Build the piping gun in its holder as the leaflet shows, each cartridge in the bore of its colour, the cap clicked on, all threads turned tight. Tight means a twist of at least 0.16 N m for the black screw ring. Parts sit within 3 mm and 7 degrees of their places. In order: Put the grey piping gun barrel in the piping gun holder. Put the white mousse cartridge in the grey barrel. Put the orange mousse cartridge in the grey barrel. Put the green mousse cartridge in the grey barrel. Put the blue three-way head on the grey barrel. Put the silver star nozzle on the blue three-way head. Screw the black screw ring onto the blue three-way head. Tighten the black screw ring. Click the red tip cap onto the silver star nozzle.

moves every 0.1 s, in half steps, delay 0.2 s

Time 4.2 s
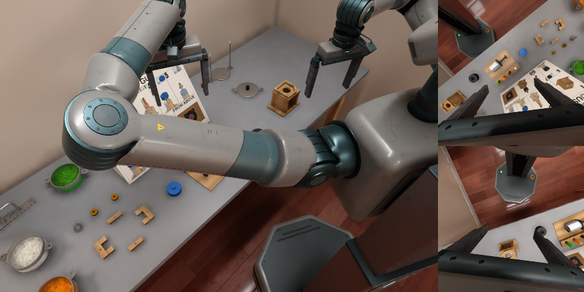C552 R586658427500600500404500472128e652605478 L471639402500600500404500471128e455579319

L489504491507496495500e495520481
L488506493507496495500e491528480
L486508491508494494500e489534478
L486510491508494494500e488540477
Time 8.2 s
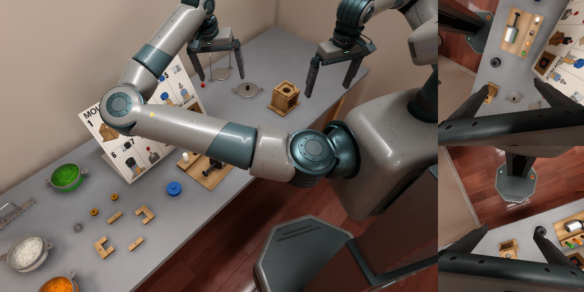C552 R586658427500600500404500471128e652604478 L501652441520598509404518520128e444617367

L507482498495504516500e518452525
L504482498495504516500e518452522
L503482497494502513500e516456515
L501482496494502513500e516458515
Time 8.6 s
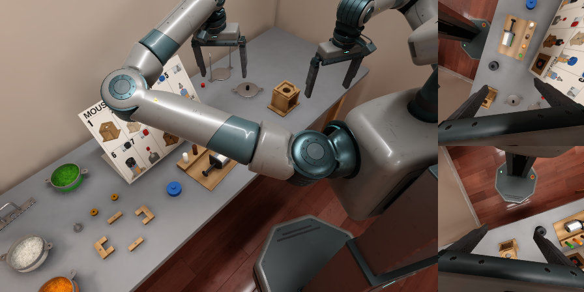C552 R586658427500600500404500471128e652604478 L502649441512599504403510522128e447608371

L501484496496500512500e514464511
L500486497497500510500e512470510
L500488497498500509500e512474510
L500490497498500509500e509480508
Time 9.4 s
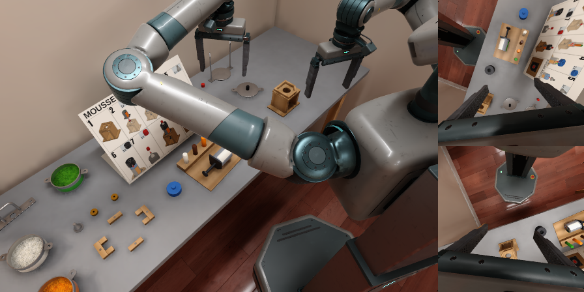C552 R586658427500600500404500471128e652604478 L501645440501600500403500523128e451598374

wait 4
L506496499
hold
hold
hold
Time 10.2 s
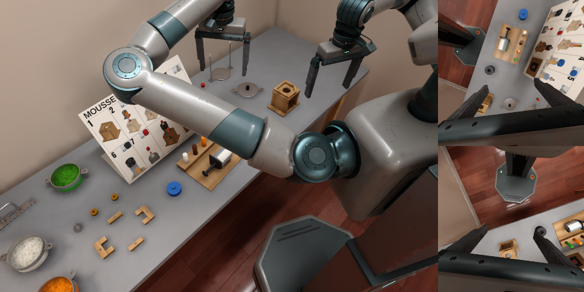C552 R586658427500600500404500471128e652604478 L501645440500600500403500523128e451597374

hold
R519494502 L504516485496504502496
R536488509 L503536471492510504488
R564480516 L501566454487516507500
R585474523 L501590439485522509492
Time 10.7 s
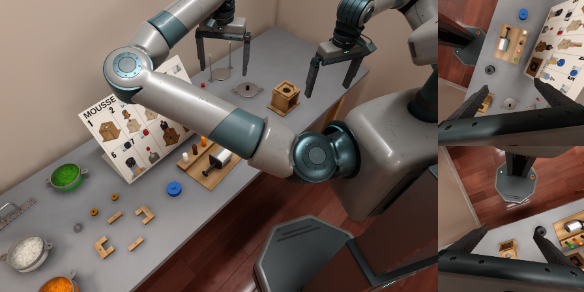C552 R586658427500600500404500471128e652604478 L501645440500600500403500523125e451597374

R598470525e620478492 L500608428481524510500
R599468527e628468483 L499618422478526511492
R586472521e610474481 L499622419478528511500
R567478516e584490486 L499622419478528511491
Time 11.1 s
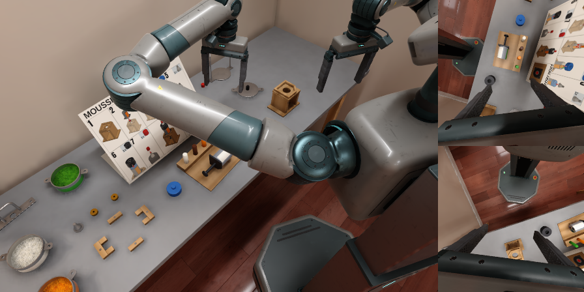C552 R597654431500600500404500471128e666603478 L501658432495600492406498533108e449602373

R542486508 L499622419478528511500
L497622421477528510492e496550515
L496618422478528511500
L497612425480526509497
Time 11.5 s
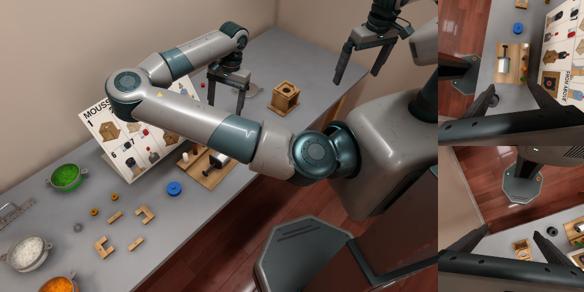C552 R609650434500600500404500471128e681600475 L500678419487598482412497547091e447611373

L498592436484522507500
L501570452488518506500
L501542470492510504500
hold
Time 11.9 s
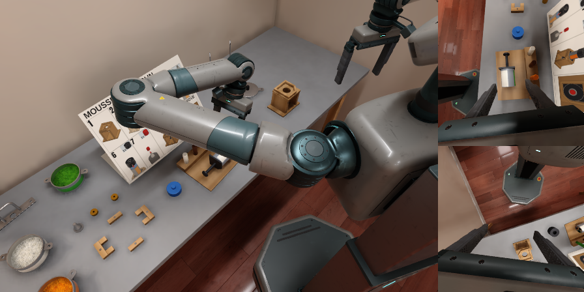C552 R610650434500600500404500471128e682600475 L499698406478594472421499561080e447621376

hold
hold
hold
hold
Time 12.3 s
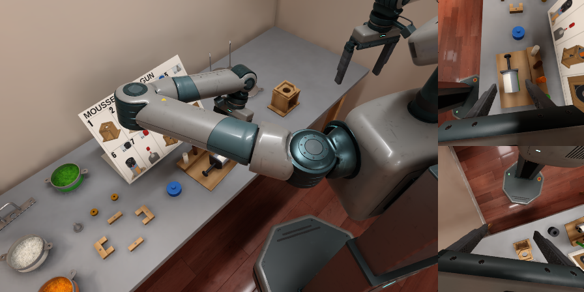C552 R610650434500600500404500471128e682600475 L499702404476593471423500564080e447622377

hold
R503498500
R504498498
hold
R504498498
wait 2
L499514494
L498532493
L496554489
L493566489
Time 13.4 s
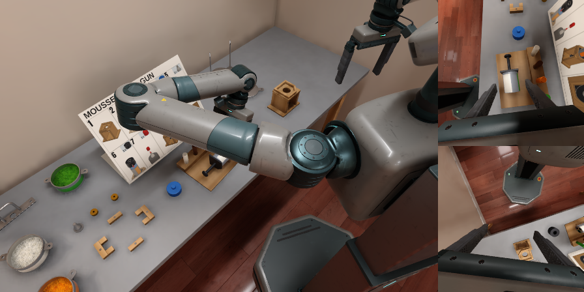C552 R610650434500600500404500471128e682600475 L499703404476593471423500564080e447622377

L494566488500502500500e500532503
L495556491
L498536493
hold
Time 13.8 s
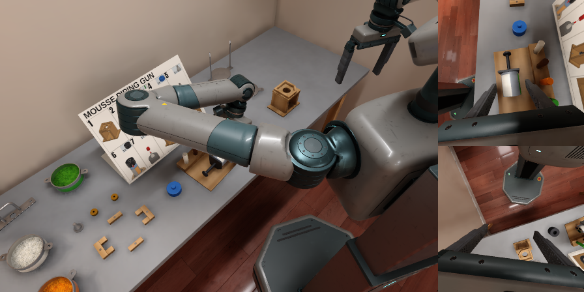C552 R610650434500600500404500471128e682600475 L498712402476592470423500564080e446628377

hold
hold
hold
L501498498502500501462
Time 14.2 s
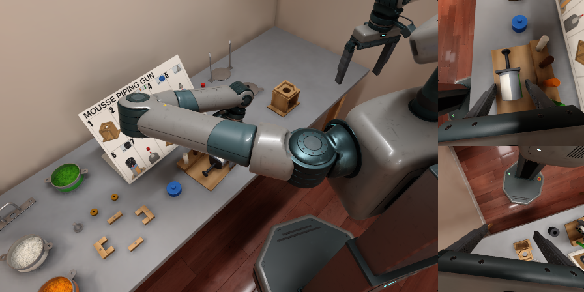C552 R610650434500600500404500471128e682599475 L498717402476593471423500564080e446630377

hold
hold
L503498500500500500500
L503486500
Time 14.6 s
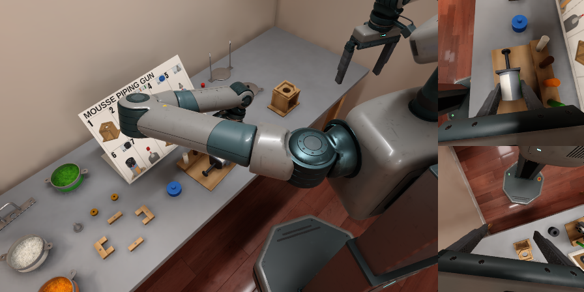C552 R610650434500600500404500471128e682599475 L498717402476593471423500564051e446630377

L503466500
L503434500
L504402498
L506376502501500498500
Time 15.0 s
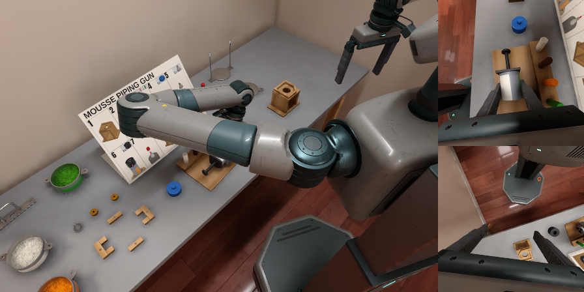C552 R610650434500600500404500471128e682599475 L498714402476593471423500564051e446629376

L511362509503500497500e501428486
L524362522509500492500e503424484
L541368538517502485500
L557384557523502478500
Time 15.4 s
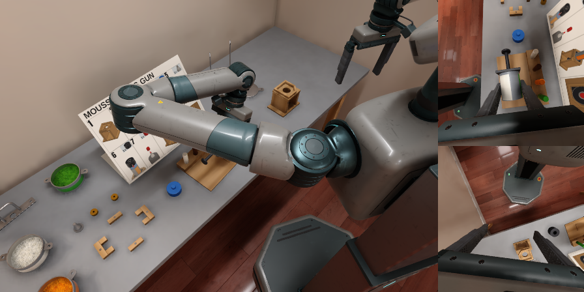C552 R610650434500600500404500472128e682599475 L499696403477594473423500564051e445621373

L571406571530502473500
L578430579534502468500
L583450585535502467500
L584466587536502465500
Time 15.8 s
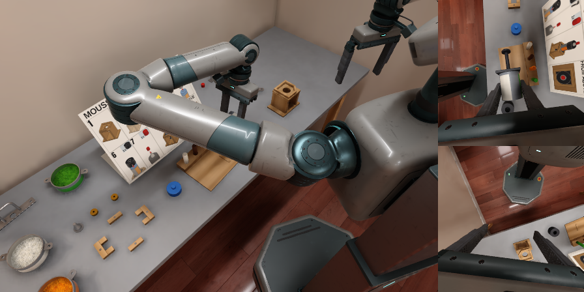C552 R610650434500600500404500472128e682600475 L507678412488598486424501565051e447611372

L584480587538502466500e499510507
L586488588539504465500e498518506
L586490588539504465500e498518506
L586490588539504465500
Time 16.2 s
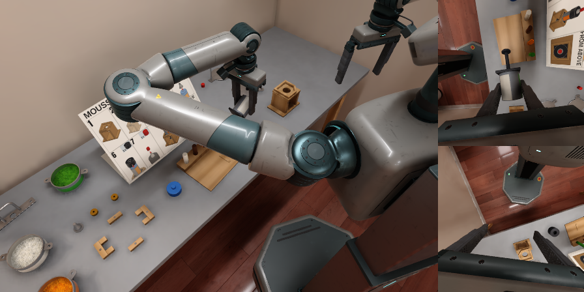C552 R610650434500600500404500471128e682600475 L520673426507600505425502566051e447610373

L584490587539502465500
L584490587539502465500
L584490587539502465500
L584488587539504465500
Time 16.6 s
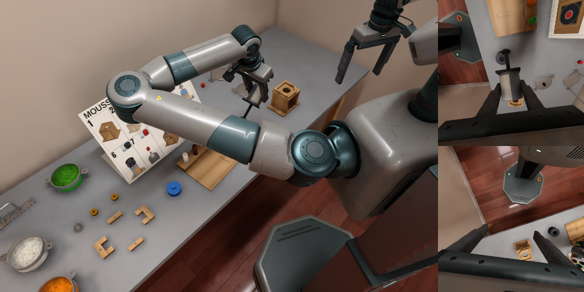C552 R610650434500600500404500471128e682600475 L534672440526593525427502568051e447613375

L584486587539504465500
L584486584539502465500
L584486584537502463500e509556533
Re502502501 L582486582539502465500e512562536
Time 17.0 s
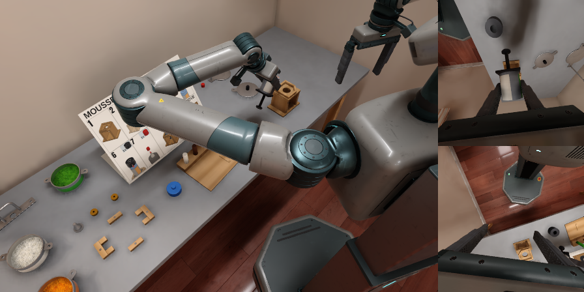C552 R610650434500600500404500471128e682600475 L548670456545578545428501570051e448622379

Re503502500 L582486582539502465500e515572538
L581486578539504465500
L579486577538504466500
L566498564532502470500
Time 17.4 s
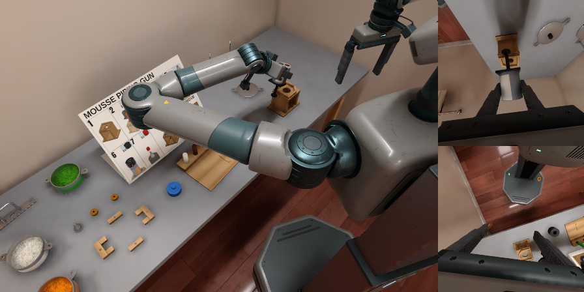C552 R610650434500600500404500471128e682599475 L559668468557560557429501570051e449628384

L549516545523502478500
L529526524514500486500
L515520510
hold
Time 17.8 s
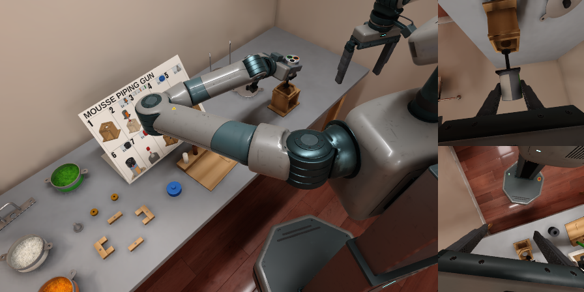C552 R610650434500600500404500471128e682599475 L569668478566541564430500572051e453643390

hold
hold
hold
hold
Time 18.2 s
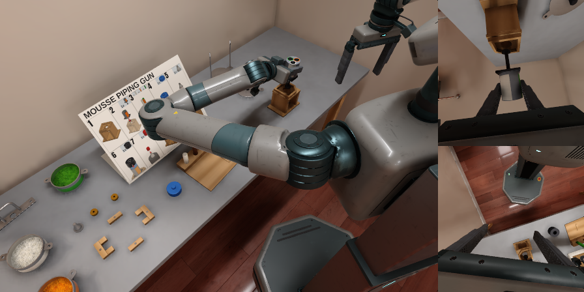C552 R610650434500600500404500471128e682599475 L570670479566538565430500571051e454648390

L501498498
L500498500
L498498499
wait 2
L501498498
hold
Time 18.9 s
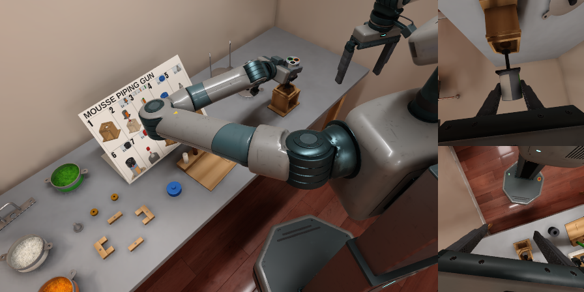C552 R610650434500600500404500471128e682599475 L570670479566538565430500571051e454648390

hold
L503514500
L503532500502500501500
L503558500
L501574498
L503578497
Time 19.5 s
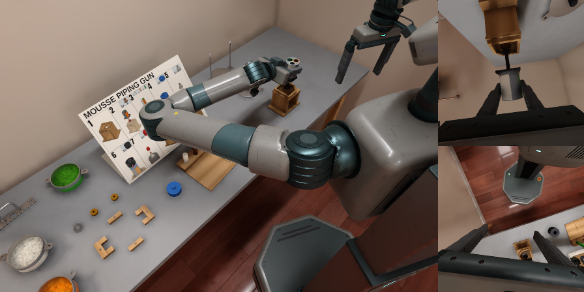C552 R610650434500600500404500471128e682599475 L570672480566538565430500572051e454650390

L501572496
L501558496
L501542498
L501526498
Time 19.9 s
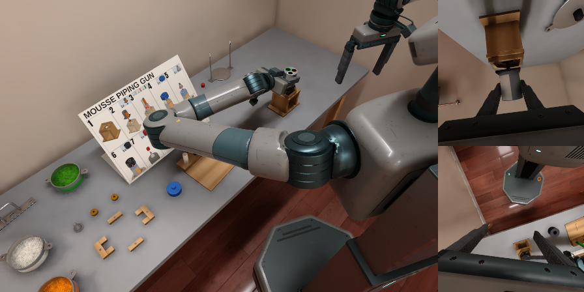C552 R610650434500600500404500471128e682599475 L570684480566538565430500572051e456658388

hold
hold
hold
L503502497500500500517
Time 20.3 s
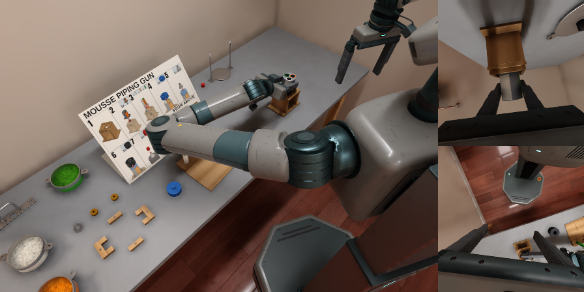C552 R610650434500600500404500471128e682599475 L570690480566538565430499572051e456662387

hold
L501500498
L501496498
L501494498
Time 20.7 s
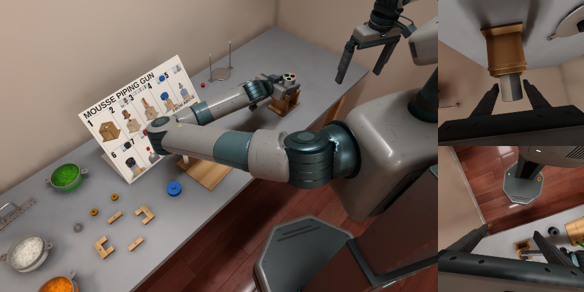C552 R610650434500600500404500471128e682599475 L570690480566538565430500571068e456663387

L501478498
L500456497e494462511
L495426493499500502500
L484408485496500505497
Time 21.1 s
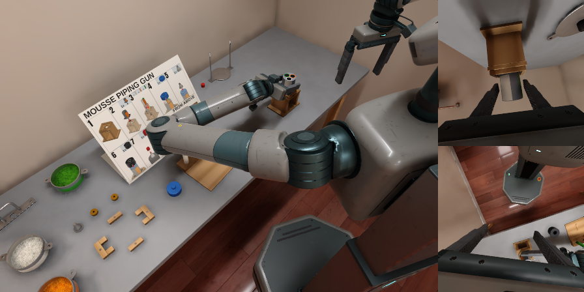C552 R610650434500600500404500471128e682599475 L570689480566538565430500571068e456662387

L458424463488500511500
L428454439482500519500
L403488423478500524500
L390510413474500525495
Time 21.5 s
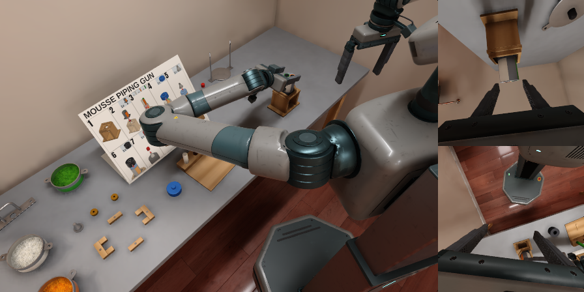C552 R610650434500600500404500471128e682599475 L568677478565540564430500571065e453650387

L385522409473500527500
L387526408473500527500
L387526408472502529500
L387526408472502529496
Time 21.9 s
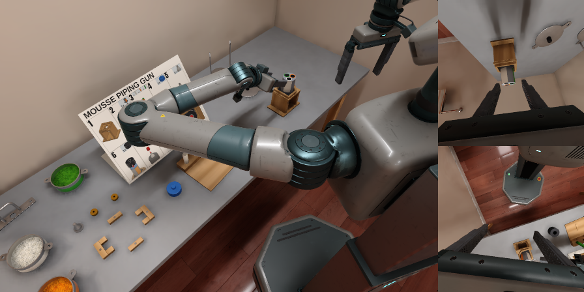C552 R610650434500600500404500471128e682599475 L551677465558556559430499571060e445635373

Re502504501 L385526407472502529500e483470406
L384528405470500527500e488478410
L384526405470500527500e491482413
L382526407472500529495
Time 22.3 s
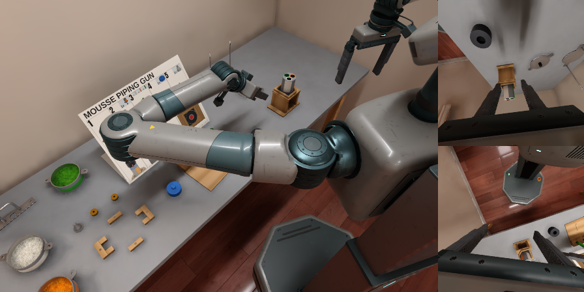C552 R610650434500600500404500471128e682599475 L530682449547574548430499571056e441627353

L384524408472500529500
L382524407472500529500
L382524407472500529500
L381522406472500529496
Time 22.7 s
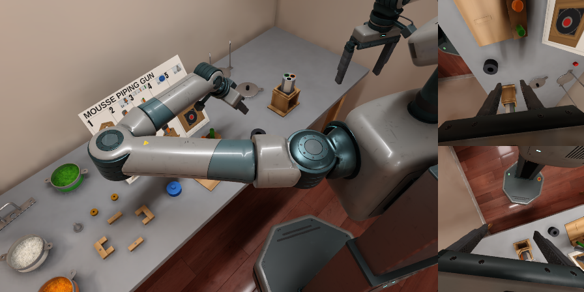C552 R610650434500600500404500472128e682600475 L513686437537585537430499571051e440627342

L381522406472500529500
L380522407470500530497
L380522407470500530500
L380522407470500530500
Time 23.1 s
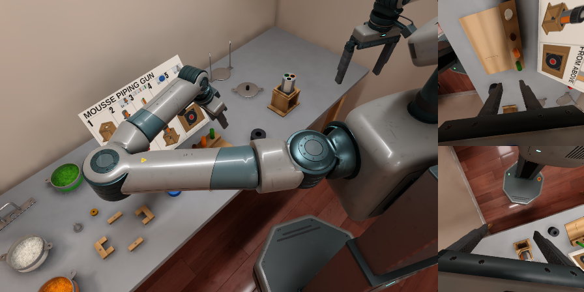C552 R610650434500600500404500471128e682599475 L495689422524594524430500571047e440628330

L383522410472500529500
L392524415474500525500
L418530436481500520500
L449536458489500514497
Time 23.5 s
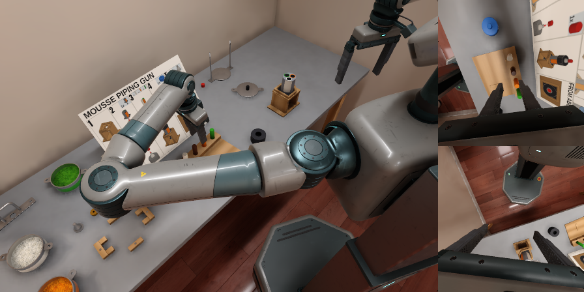C552 R610650434500600500404500471128e682600475 L476693408509599509430500571044e441629321

L476530478492500509500
hold
L498506496
hold
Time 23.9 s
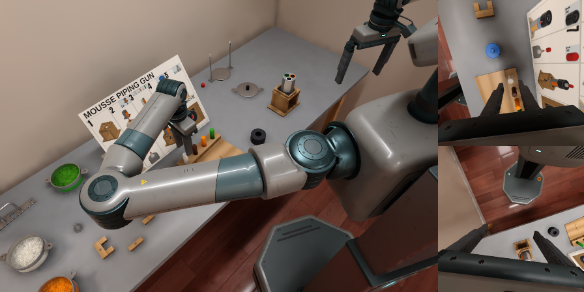C552 R610650434500600500404500471128e682600475 L465698400501600501430500571041e442630317

hold
hold
hold
hold
L503510500
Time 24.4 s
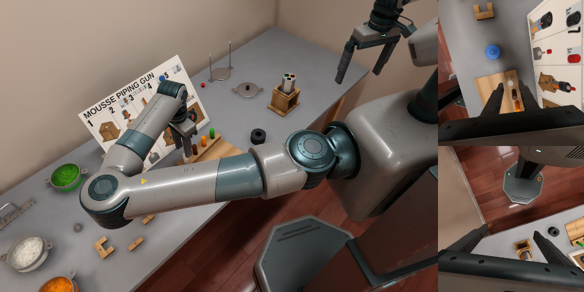C552 R610650434500600500404500471128e682600475 L464699399500600500430500571041e442630317

L501522498
L501532498
L501534498
L503524497
hold
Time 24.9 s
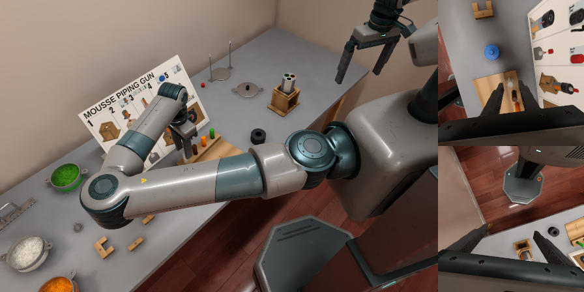C552 R610650434500600500404500471128e682600475 L464702399500600500430500571041e442631317

hold
hold
L503498500
L503498500500500500472
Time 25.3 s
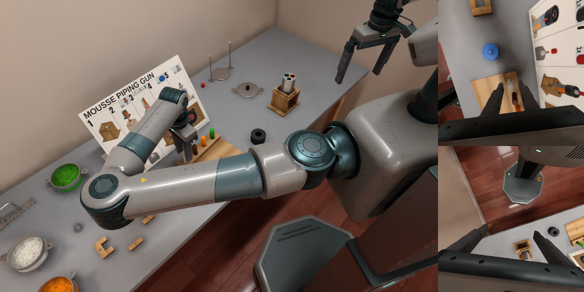C552 R610650434500600500404500471128e682600475 L464706399500600500430500571041e442631317

hold
hold
hold
L501486498
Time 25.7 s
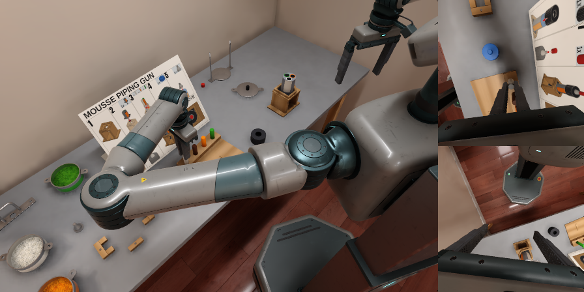C552 R610650434500600500404500471128e682600475 L464706399500600500430500571017e442631317

L501466498
L503436500
L506402502
L518380510500496500500
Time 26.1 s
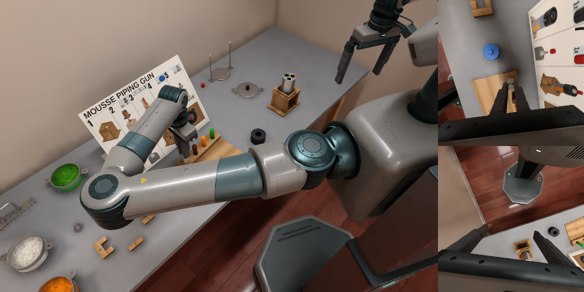C552 R610650434500600500404500471128e682600475 L464703399500600500430500571017e442631317

L538372523500492500500e492474551
L562386540500486500500e490464579
L586410559500480500500e488454606
L604438572500476500500
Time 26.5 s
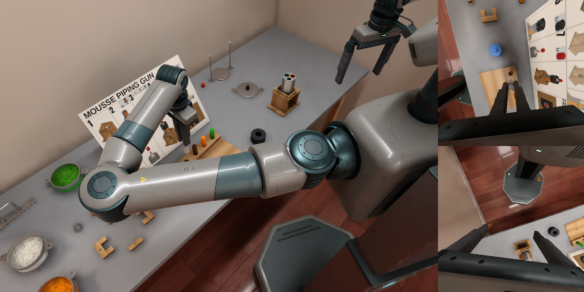C552 R610650434500600500404500471128e682600475 L467685401500600501428499569017e442629320

L613458579498474499500
L619470581498474499500
L621474583500472500500
L622476584501472498500e527452654
